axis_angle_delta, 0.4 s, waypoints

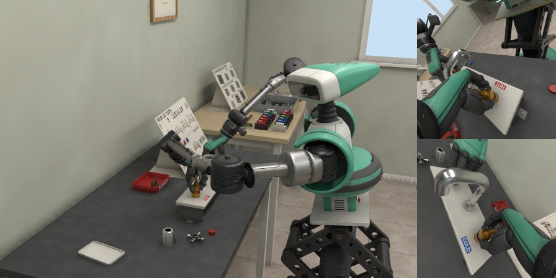R 489 -103 110, -1 0 -100, 81 58 0, 22, tips 13 28 124, 23 64 125, 6 64 125, -10 43 56, -22 42 51. L 489 108 109, 0 0 -100, 56 83 0, 21, tips 16 -29 125, 23 -65 125, 6 -65 125, -10 -43 56, -22 -42 51. Base. Camera -2 1510 812, 29 -90 -33, -95 -31 2

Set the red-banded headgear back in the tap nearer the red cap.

right position: -0.1 0.0 -0.1; rotation: -0.01 0.00 -1.00 34.3; gripper: 0.7; thumb: 0.4 2.0 -0.6; index: -0.2 -1.1 -0.3; middle: 0.0 -1.0 -0.4; ring: 0.0 0.0 0.0; little: 0.0 0.0 0.0
left position: 0.2 0.0 0.0; rotation: 0.01 0.00 -1.00 34.3; gripper: 0.7; thumb: -0.1 -1.6 -0.5; index: -0.1 0.9 -0.3; middle: 0.0 0.9 -0.4; ring: 0.0 0.0 0.0; little: 0.0 0.0 0.0
base: 0.0 0.0 0.0
